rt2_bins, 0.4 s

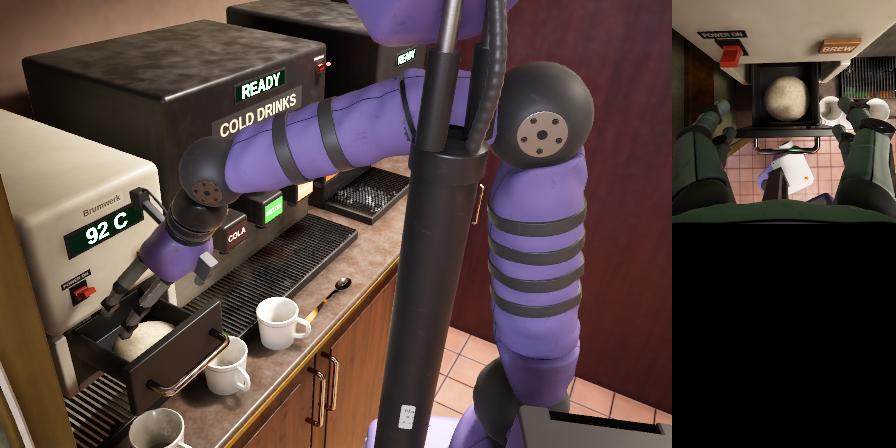R 126 492 1135, 19 44 -88, 92 -40 0, 121, tips 18 -68 147, 18 68 147, -18 68 147, -18 -69 146. Camera -458 198 1628, 86 8 -51, 12 -99 5

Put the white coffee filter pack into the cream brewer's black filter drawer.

0 116 101 157 118 133 128 11 128 128 128 128 128 128 128 128 128 128 128 128
